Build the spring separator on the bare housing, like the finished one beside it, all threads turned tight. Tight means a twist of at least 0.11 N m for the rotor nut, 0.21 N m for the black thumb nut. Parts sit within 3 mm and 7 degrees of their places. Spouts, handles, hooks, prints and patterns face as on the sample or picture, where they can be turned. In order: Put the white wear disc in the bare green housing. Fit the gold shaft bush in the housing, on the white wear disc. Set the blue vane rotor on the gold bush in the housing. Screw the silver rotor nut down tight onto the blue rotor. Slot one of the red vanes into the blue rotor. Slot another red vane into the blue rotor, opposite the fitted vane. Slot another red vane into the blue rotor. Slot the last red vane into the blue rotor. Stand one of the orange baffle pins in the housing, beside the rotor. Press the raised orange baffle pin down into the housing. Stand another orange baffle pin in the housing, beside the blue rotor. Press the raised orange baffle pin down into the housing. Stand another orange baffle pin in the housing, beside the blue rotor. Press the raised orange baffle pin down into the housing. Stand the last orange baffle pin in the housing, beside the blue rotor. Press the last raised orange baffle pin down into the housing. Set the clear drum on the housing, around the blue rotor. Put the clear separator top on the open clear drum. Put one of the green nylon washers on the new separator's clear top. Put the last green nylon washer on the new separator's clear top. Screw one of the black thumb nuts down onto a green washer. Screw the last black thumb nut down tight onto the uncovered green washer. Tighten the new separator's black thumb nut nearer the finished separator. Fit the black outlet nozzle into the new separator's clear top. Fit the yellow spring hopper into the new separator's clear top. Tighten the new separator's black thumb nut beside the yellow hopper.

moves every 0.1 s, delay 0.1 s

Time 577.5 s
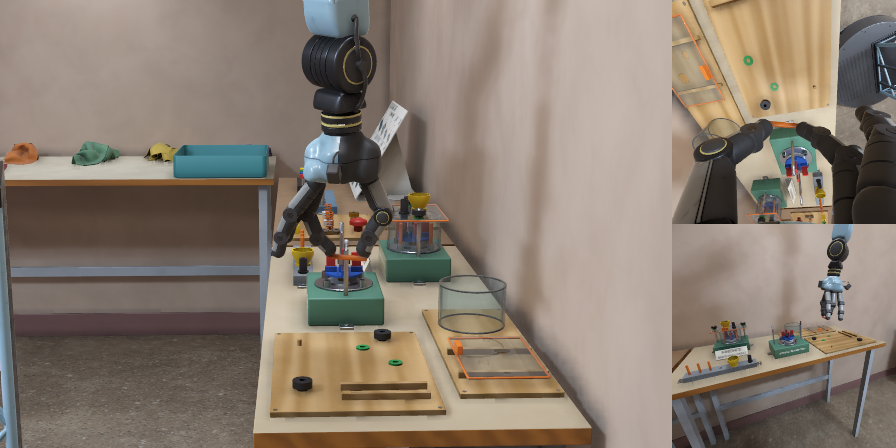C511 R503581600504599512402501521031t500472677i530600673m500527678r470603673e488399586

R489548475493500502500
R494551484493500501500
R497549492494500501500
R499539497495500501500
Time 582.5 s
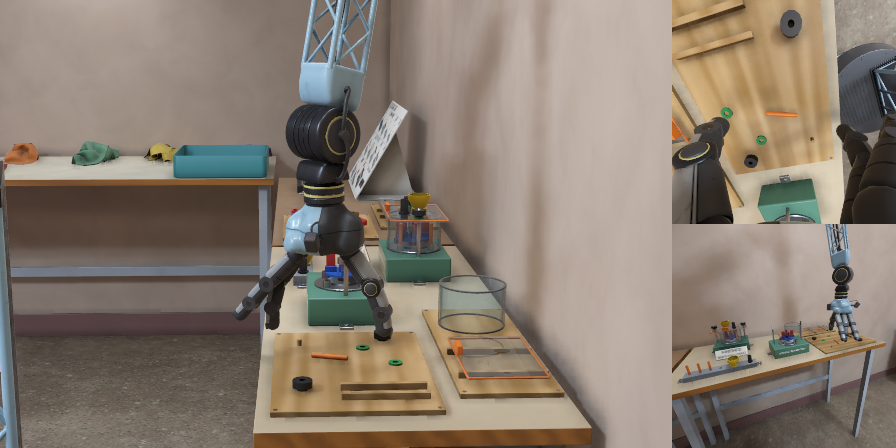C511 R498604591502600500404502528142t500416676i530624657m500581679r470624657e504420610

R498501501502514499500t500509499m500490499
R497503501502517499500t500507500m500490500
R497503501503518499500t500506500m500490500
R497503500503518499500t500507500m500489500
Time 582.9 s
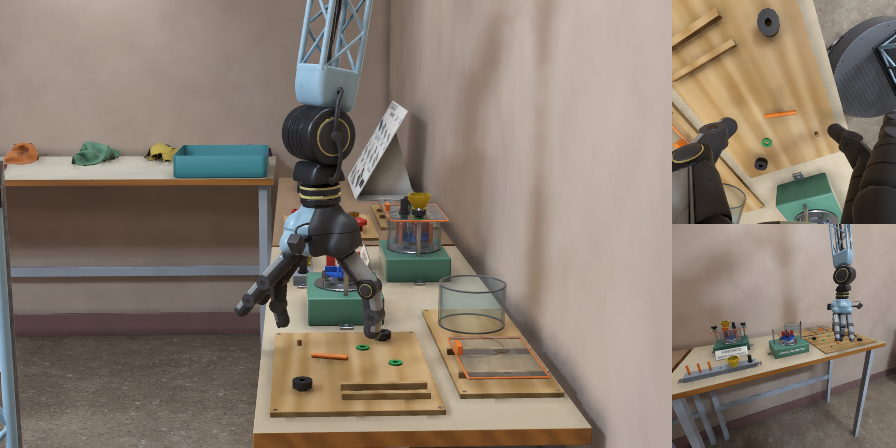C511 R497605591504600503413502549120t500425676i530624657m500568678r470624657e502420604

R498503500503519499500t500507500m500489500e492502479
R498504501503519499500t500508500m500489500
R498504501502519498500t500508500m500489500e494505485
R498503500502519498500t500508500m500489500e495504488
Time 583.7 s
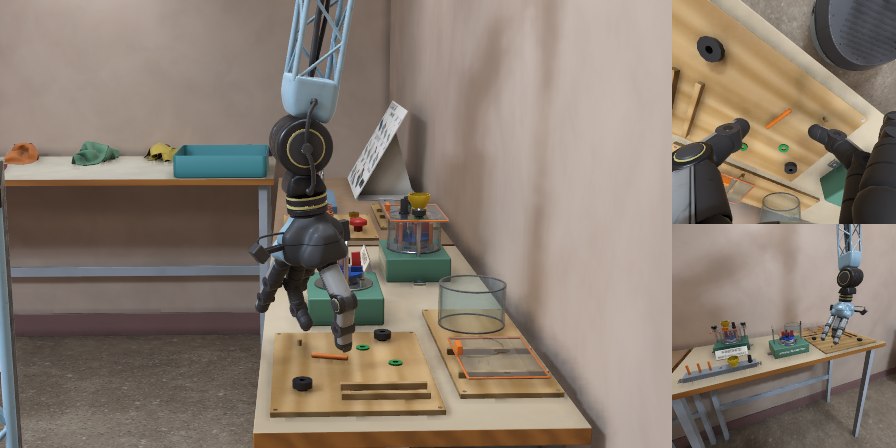C511 R495607592512599505452501588072t500443676i530624657m500539668r470624657e498423594

R498504500502519497500t500509498m500490492
R498504500501518497500t500510493m500490496
R498504501501518497500t500511488m500490499e498506495
R499503501501519497500t500511485m500490500
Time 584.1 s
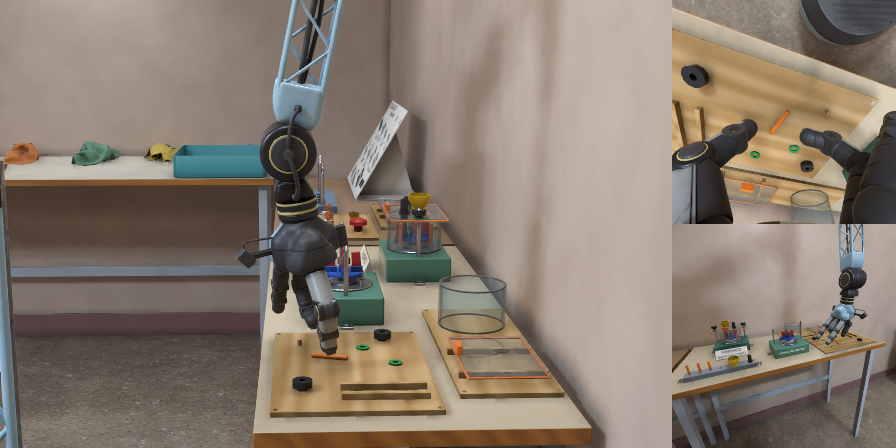C511 R495609592517598503478501597047t500456670i530624657m500526660r470624657e497425592

R498503500501519497500t500510488m500490500
R499504500500519497500t500509493m500495500
R499504501500518497500t500507498m500496500
R499503502500516497500t500506500
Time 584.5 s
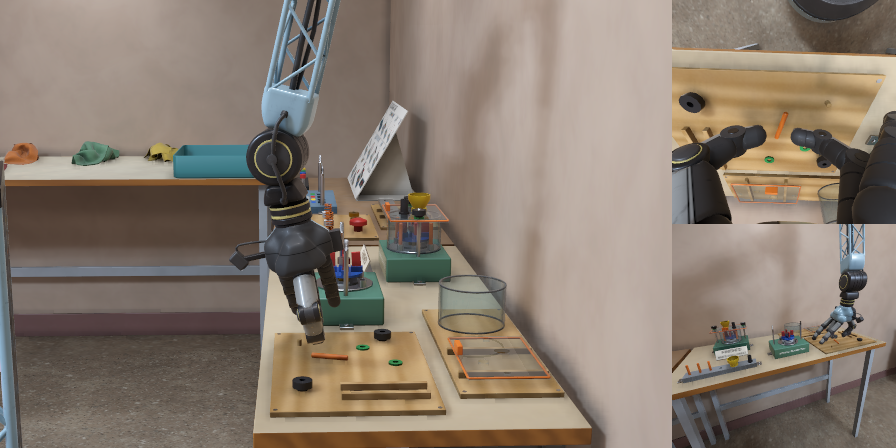C511 R495611592522598499505500600026t500468657i530624657m500518660r470624657e497428591

R498503501500514498500t500505501m500498500
R499504500500512498500t500507500
R500506500500508499500t500506500e500506499
R500507500t500506500e500509500
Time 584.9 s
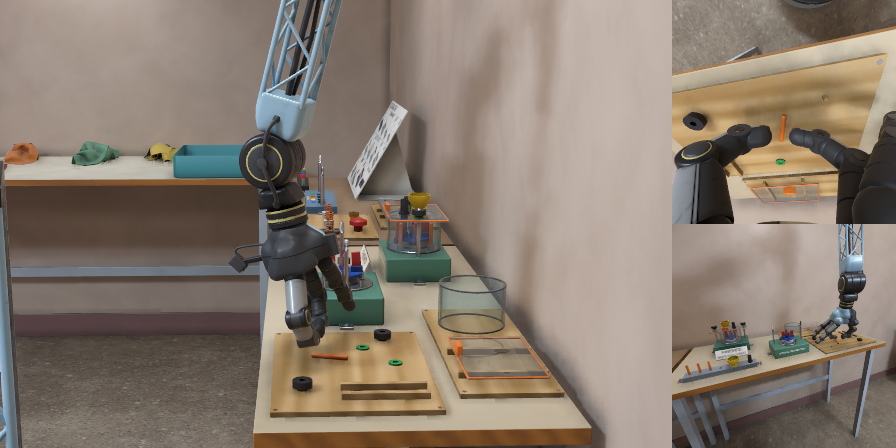C511 R494612592524597495523500597018t500475658i530624657m500516660r470624657e497430591

R499505500t500505500e500506500
Rt500505500e501502499
Rt500501499m500497499r500500501
Rt500504497i500497503m500492496r500497503
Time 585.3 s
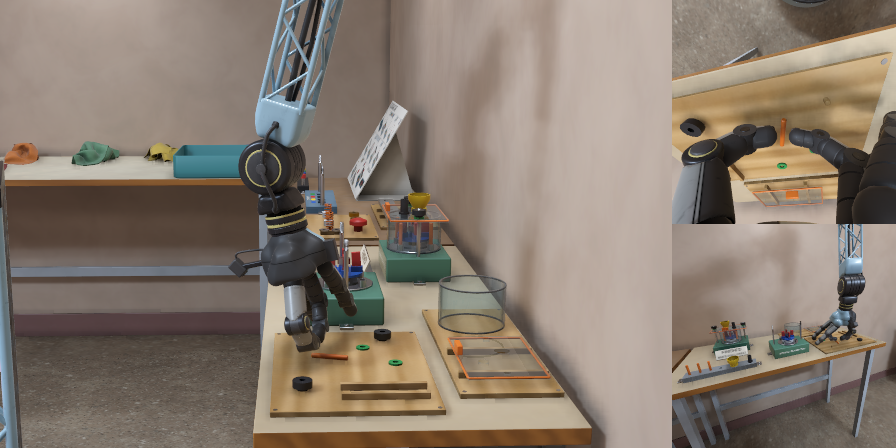C511 R494614592523597495523500597012t500480658i530624657m500516660r470625656e497432591

R501501500t500500499i500500499m500499500r500500501
R501506500t500501500i500501499m500503501
R501511500t500501501
R500512500t500501501
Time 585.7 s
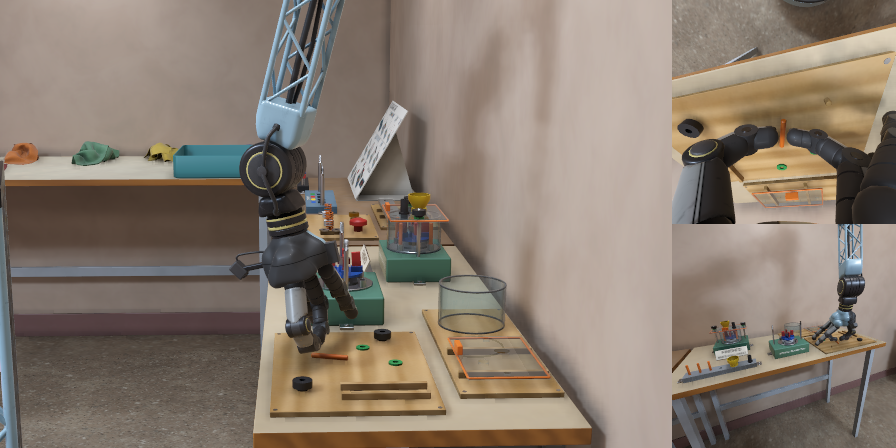C511 R494616592523597495523500597011t500481657i530625657m500515659r470624657e497434592

R500509500
R500505500
hold
hold
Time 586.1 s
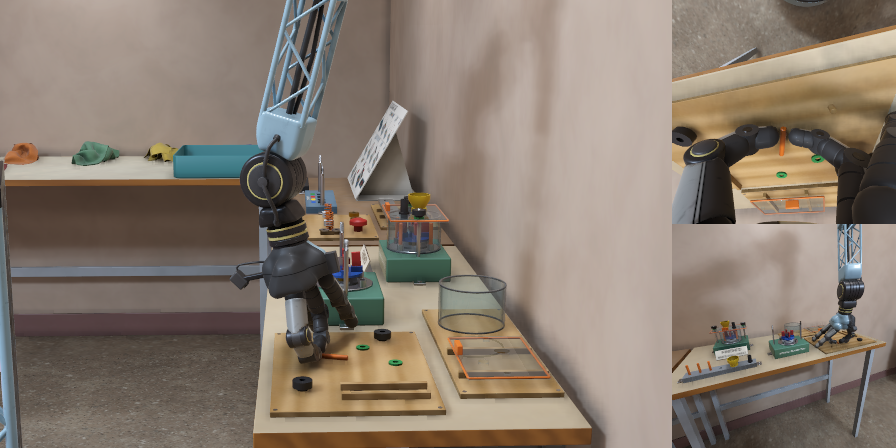C511 R494619592523597495523500597011t500482658i530626656m500516660r470624657e497436592

Rt500503500m500497500
Rt500505500m500496500
Rm500495500
Rt500504500m500495500
Rt500504500m500495500
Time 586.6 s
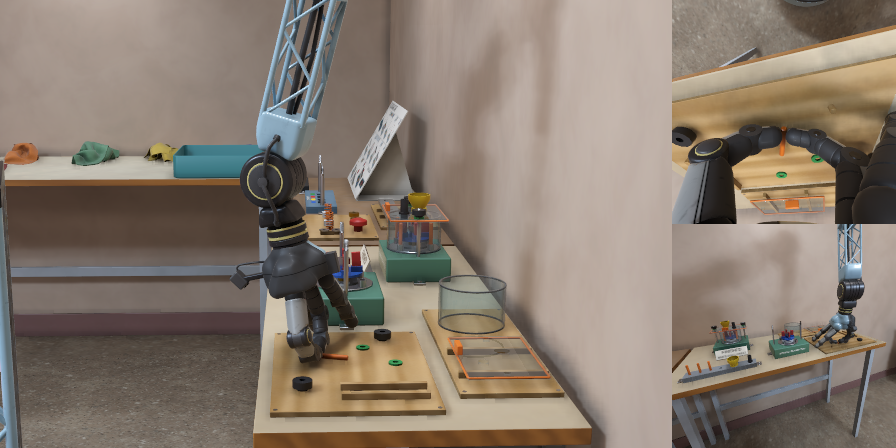C511 R495619592523597495523500597002t500486658i530626656m500511660r470624657e497437591

Rt500499500m500499500
Rt500500499i500497503m500497498r500498502
Rt500501498i500493506m500496497r500493506
R500499500i500493506
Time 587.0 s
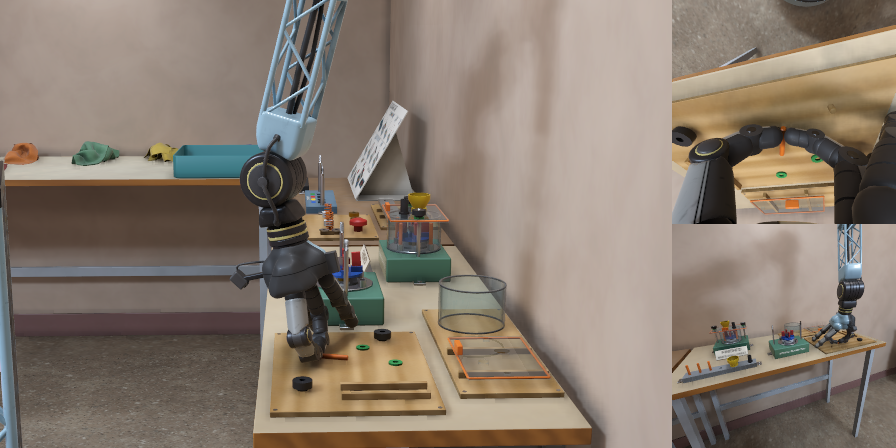C511 R495619592523597495523500597001t500486658i530625657m500510660r470622659e497436591

R500496500t500503499i500492507m500495498r500492506
R500493499r500492506e500494500
R500492499t500504498i500492506r500492506e500492499
R500491500i500491507m500495497r500492505
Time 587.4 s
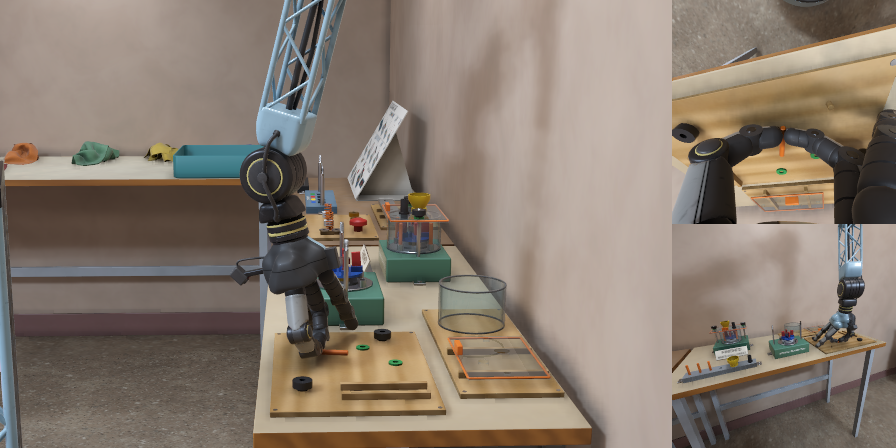C511 R495616592523597495523499597001t500486658i530617664m500510660r470612667e497434591

R500491501i500492506r500492505
R500492501i500492505r500493504
Ri500496503r500492504
Ri500497502
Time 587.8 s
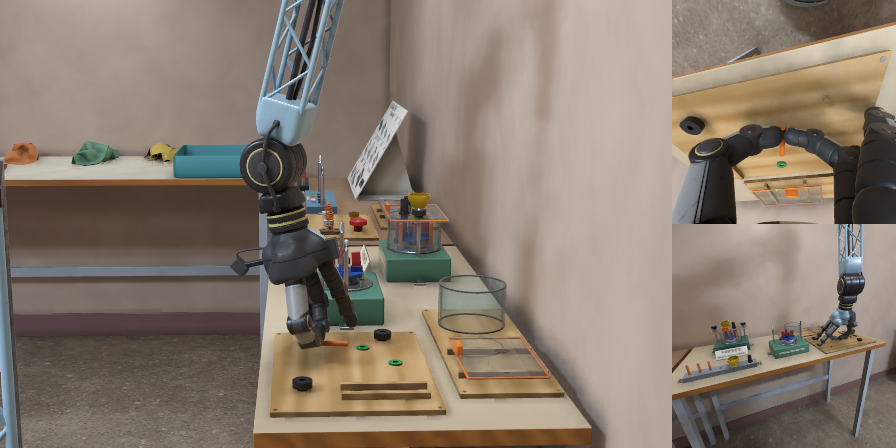C511 R495613592523597495523500597001t500486658i530608670m500510660r470603673e497431591

Ri500496502r500494503
Ri500499500r500494502
R500496500500501500500i500499501
R500489500500502502500i500496502r500498501
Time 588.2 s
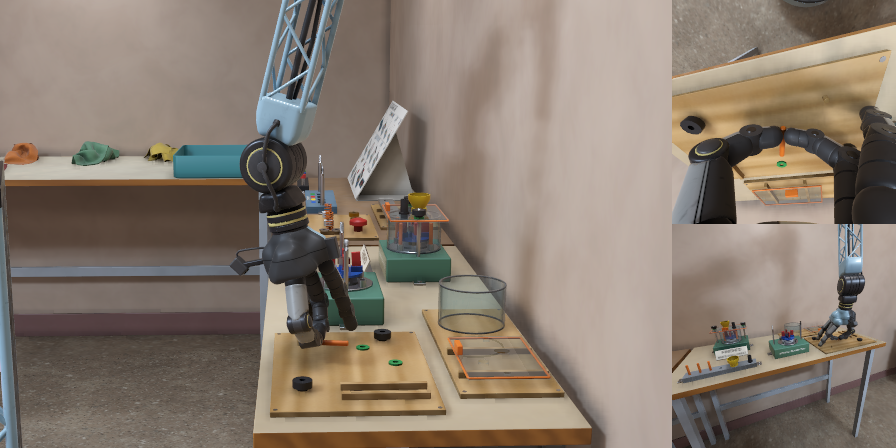C511 R495613592523597495523500597001t500486658i530606671m500510660r470595676e497431591

R501483500499505508500i500497502
R502481501499510516500i500502499
R504482503499514522500
R504483503498517524500
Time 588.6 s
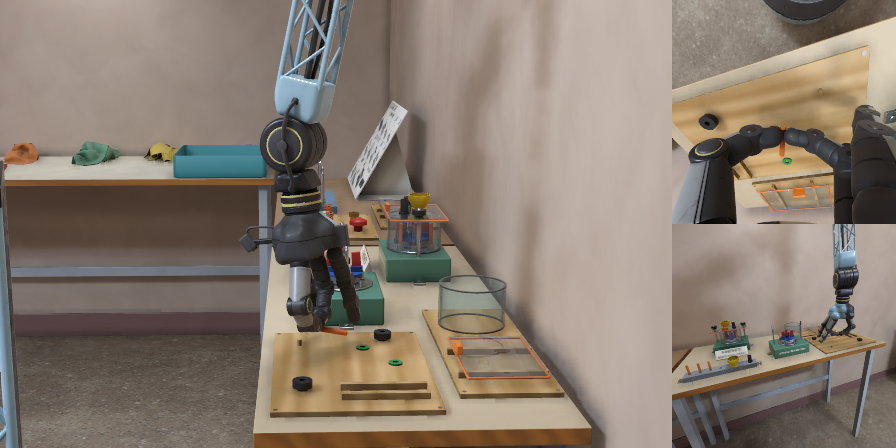C511 R495606592504600492534506594001t500486658i530604673m500510660r470595676e501421603

R504484503498517524500
R504484505498517524500
R504485506498518523500
R504486507497519523500
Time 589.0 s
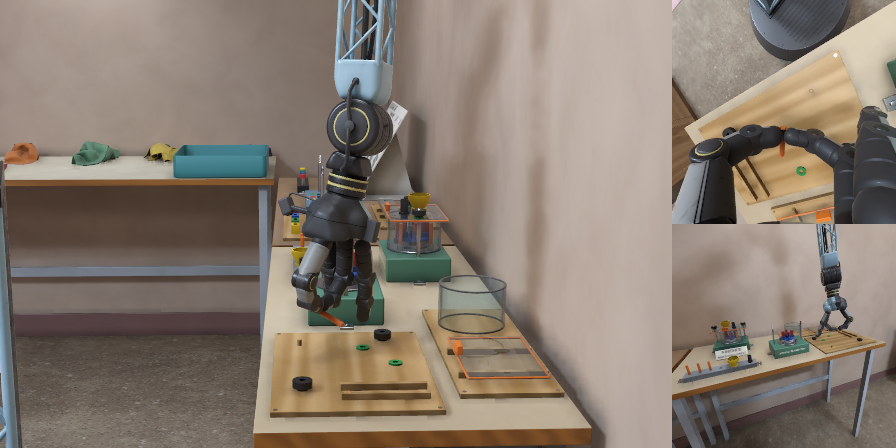C511 R495599594470595494552522583001t500486658i530606672m500510660r470595676e507420621

R504486508496520523500
R504485511495522524500
R504486513495524524500
R504487515495526523500
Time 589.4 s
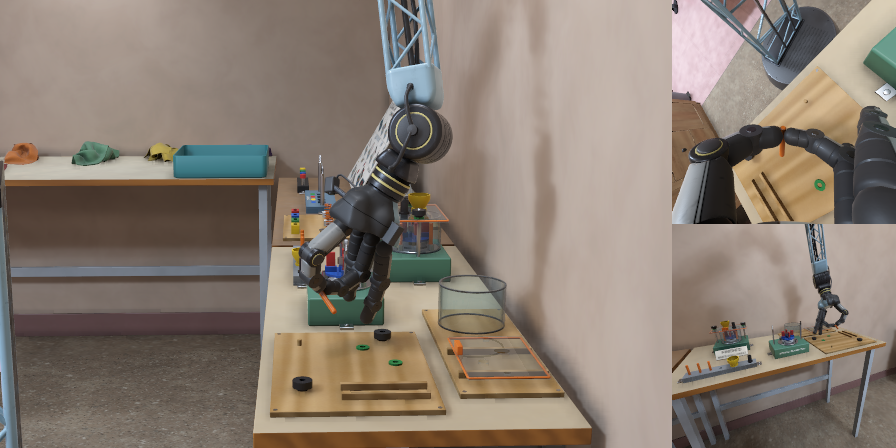C511 R496593598441580502564545562001t500486658i530606672m500510660r470595676e509430631

R503488517494527521500
R502490519493528518500
R501492521493529514500
R501494522493530510500
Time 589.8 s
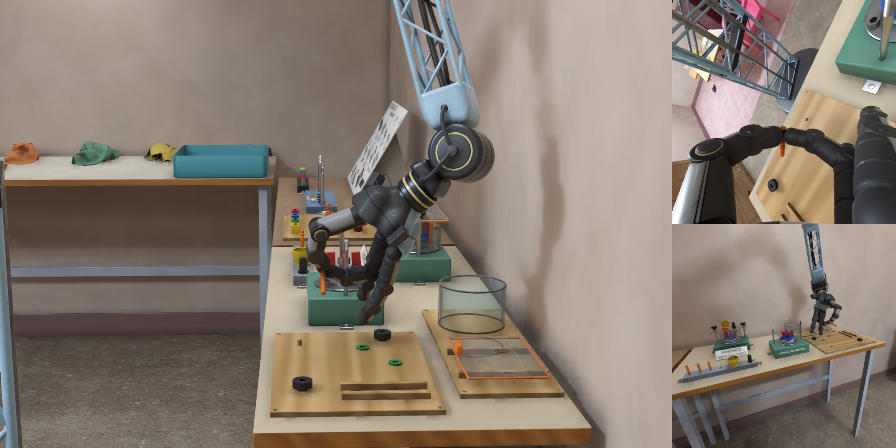C511 R497588607427565522568566531001t500486658i530606672m500510660r470595676e509440629

R500495522494530506500
R500496523494530501500
R499497523494530497500
R499497523495529493500
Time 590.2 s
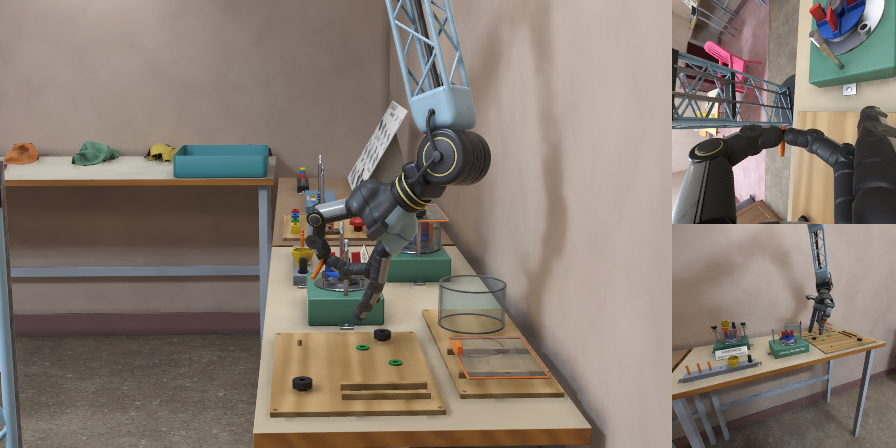C511 R497586616439565545571570495001t500486658i530606672m500510660r470595676e508435622

R498498523496529489500e493463473
R498499523497528486500
R497500522498527483500
R497500519499523483500e479472447
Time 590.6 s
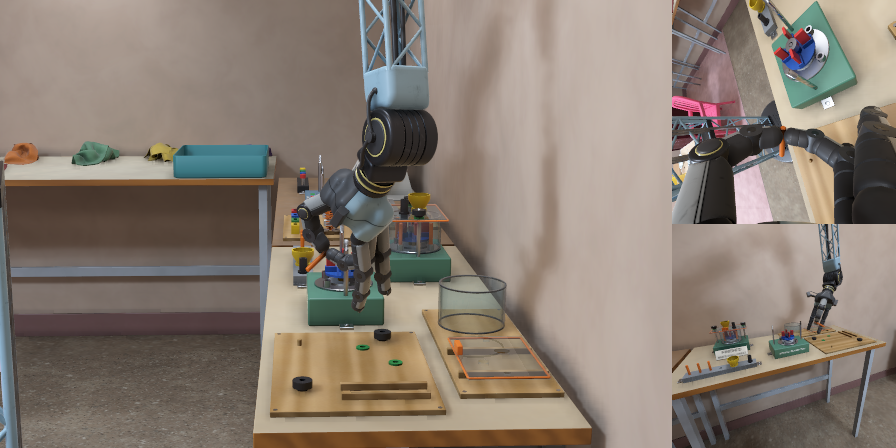C511 R498586626473576559575555463001t500486658i530606672m500510660r470595676e503421608

R496499515500519484500e480481454
R497500514501516485500e481492458
R497500514501515486500e480498458
R497501512501514486500e481504461
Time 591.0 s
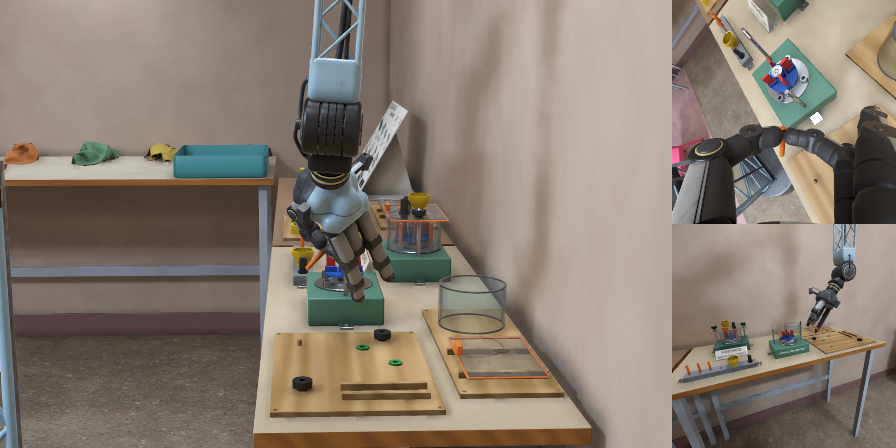C511 R498586633504578562574540445001t500486658i530606672m500510660r470595676e496416591

R497501512501513485500e478510458
R497501512502513485500e477517458
R497501512502513485500e478523462
R497501513503513484500e481529468
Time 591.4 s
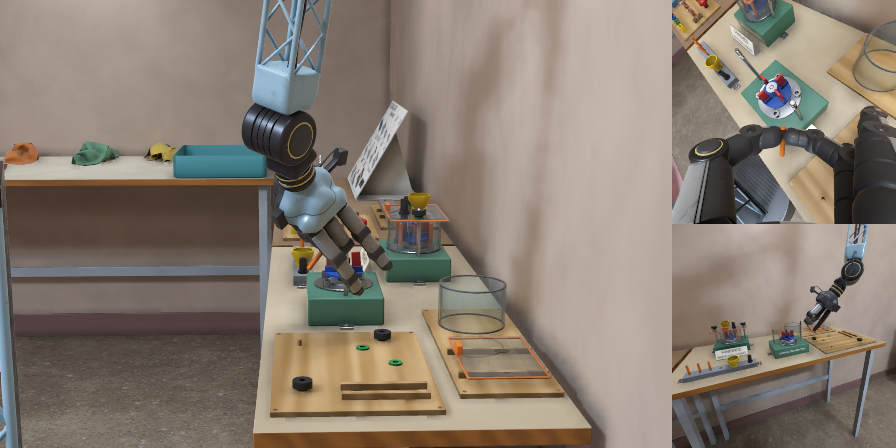C511 R498587637532573560569526432001t500486658i530606672m500510660r470595676e487422576

R498503515503514482500e482541472
R498504516504516479500
R498504516504516478500
R498505515505516478500e478569482
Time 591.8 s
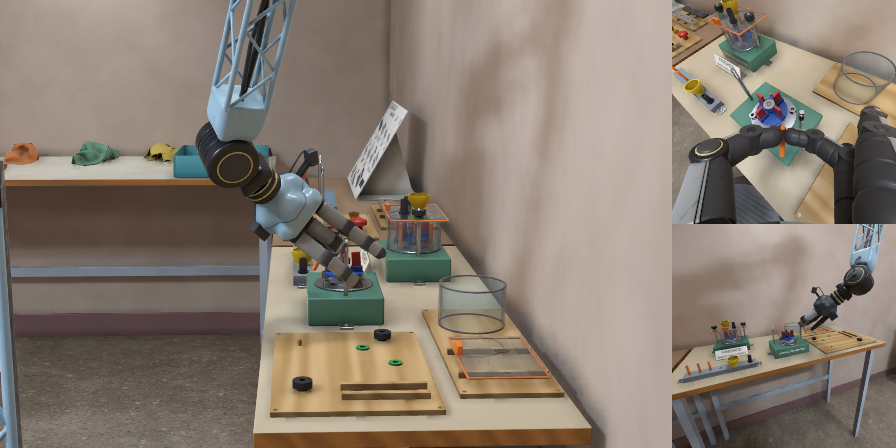C511 R498587643561558553559511420001t500486658i530606672m500510660r470595676e480441565

R499505515505515478500e488572501
R499505516505515478500e497572517
R499507515505513480500e489569513
R499511514505511483500e476565502
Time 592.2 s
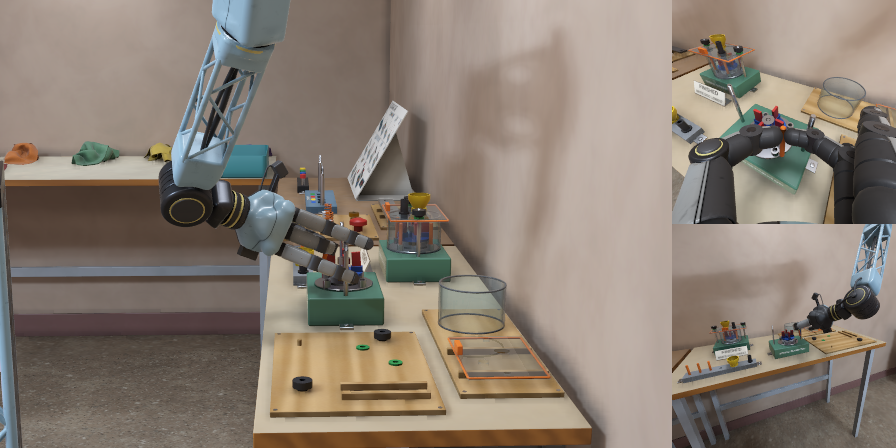C511 R498589649584534541544501410001t500486658i530606672m500510660r470595676e476468568

R498509508504507489500
R499504504502503495500
R500501502
hold
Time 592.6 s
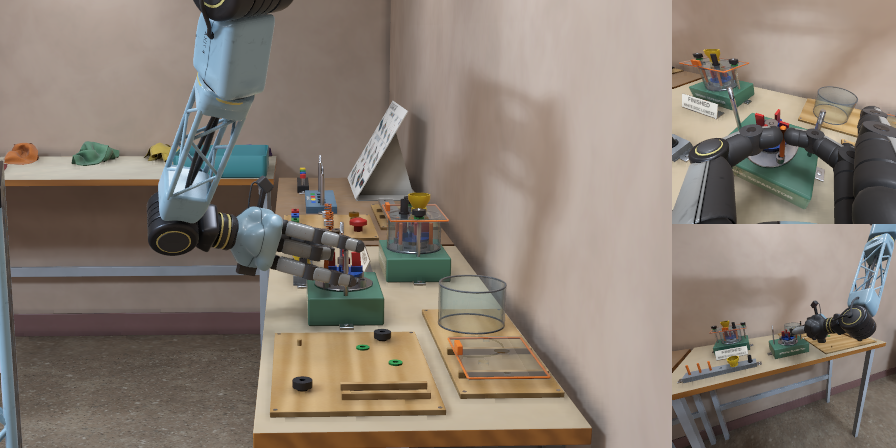C511 R498591651590524537538500408001t500486658i530606672m500510660r470595676e470479568

hold
hold
hold
hold
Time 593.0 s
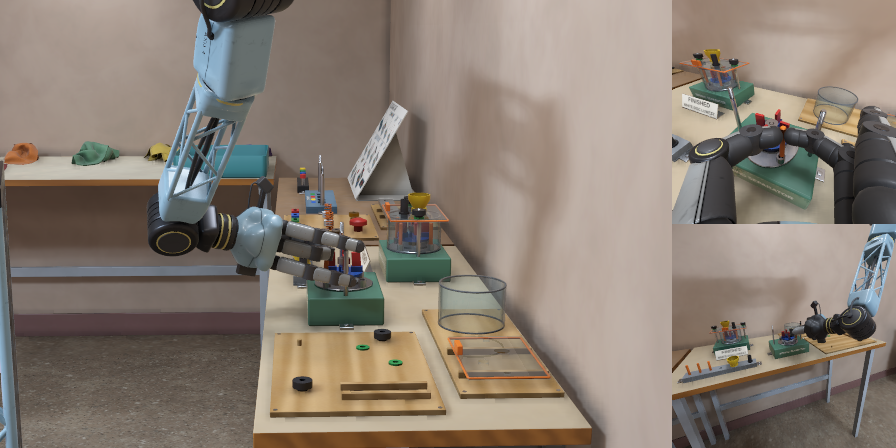C511 R498591651590524537538500408001t500486658i530606672m500510660r470595676e470480568

hold
R501500501500497499500
R502501501500493499500
R501502500501490499500
R500502499501490499500
